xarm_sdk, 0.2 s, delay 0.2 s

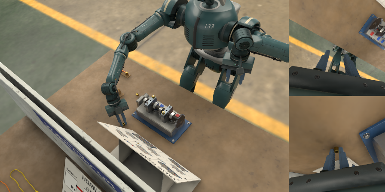R 660 -96 18, 17 41 -90, -91 41 1, 12. L 329 318 313, 1 -1 -100, 31 -95 2, 40. Base. Camera 1056 628 1141, -41 -51 -76, -66 73 -14
right.set_servo_cartesian([659.6, -96.4, 18.3, 179.4, 26.2, -114.4])
right.set_gripper_position(96)
left.set_servo_cartesian([328.6, 318.3, 313.1, 179.0, -0.3, 17.8])
left.set_gripper_position(311)
base.move(0.0, 0.0, 0.0)

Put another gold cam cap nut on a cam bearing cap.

right.set_servo_cartesian([659.0, -96.3, 30.7, 179.5, 26.2, -114.5])
right.set_gripper_position(2)
base.move(-0.2, 0.1, 0.0)
